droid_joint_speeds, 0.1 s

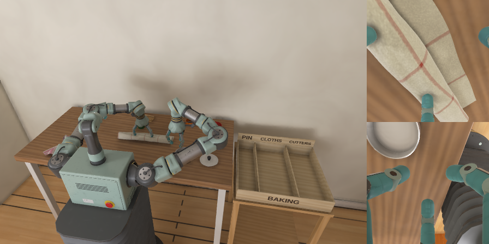R joints 125 60 -96 120 -108 128 38, 365 -292 1041, -1 0 -100, -94 35 1, 49, tips 0 -32 146, 28 16 147, -28 16 146. L joints 104 7 -104 73 -113 90 39, 615 -1 913, 26 0 -97, 97 0 26, 125, tips 0 70 146, 62 -35 146, -60 -35 147. Torso joints 267. Base. Camera -666 -520 1880, 82 15 -55, 17 -99 -2

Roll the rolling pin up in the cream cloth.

[0.00, 0.00, 0.00, 0.00, 0.00, 0.00, 0.00, 0.65, 0.000, 0.000, 0.000, 0.000, 0.000, 0.000, 0.000, 0.000, 0.000, -0.01, -0.06, -0.01, -0.21, 0.04, 0.01, -0.15, 0.13, 0.000, 0.000, 0.000, 0.000, 0.000, 0.000, 0.000, 0.000, 0.000, 0.000, 0.000, 0.000, 0.00]
